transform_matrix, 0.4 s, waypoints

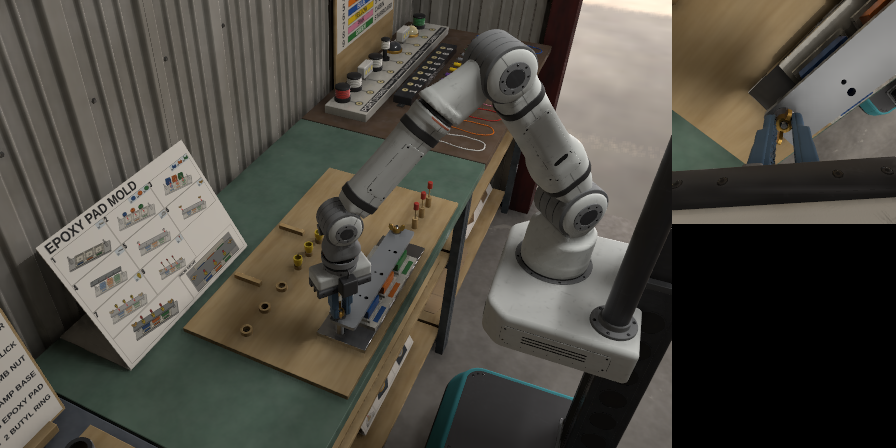R 429 344 89, -1 0 -100, -65 -76 1, 15. Base. Camera 96 1122 986, 31 -71 -63, -92 -40 0
matrix: 0.758 -0.652 -0.008 0.429 -0.652 -0.758 0.000 0.344 -0.006 0.005 -1.000 0.089; gripper: 0.015
base: 0.000 0.000 0.000

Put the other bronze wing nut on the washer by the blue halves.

matrix: 0.475 -0.880 -0.007 0.429 -0.880 -0.475 -0.005 0.344 0.001 0.008 -1.000 0.088; gripper: 0.046
